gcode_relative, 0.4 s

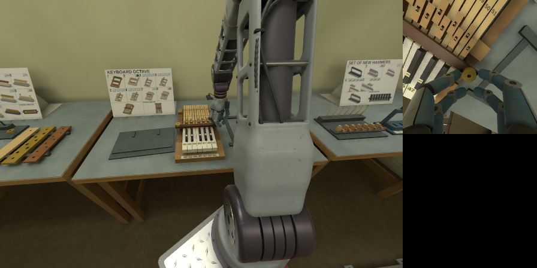R 705 -268 98, -8 -1 -100, 15 -99 -1, 30, tips 18 -23 146, 18 23 146, -18 14 143, -18 -14 143. Base. Head -35 43. Camera 289 142 542, 60 -42 -68, -58 -82 0

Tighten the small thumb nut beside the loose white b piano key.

G91 G1 X3.5 Y-7.2 Z-0.1 A0.2 B-0.1 C28.8 S30.4
M100 (middle) 0.0 3.0 1.9
M100 (ring) 0.0 -3.1 1.9
